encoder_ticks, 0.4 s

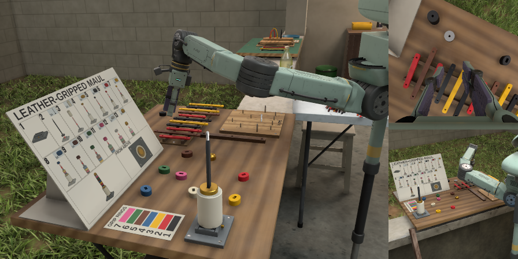R joints -18 105 85 80 91 92 -68, 822 -223 79, 28 4 -96, 10 -100 -1, 41. Torso joints 606. Base. Camera 735 983 492, 0 -92 -38, -100 1 -4
1846,3242,3015,2960,3089,3096,1273,41,606,0,0,2048

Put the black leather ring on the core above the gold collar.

2017,3220,3041,2765,3106,3057,1437,41,607,0,0,2048
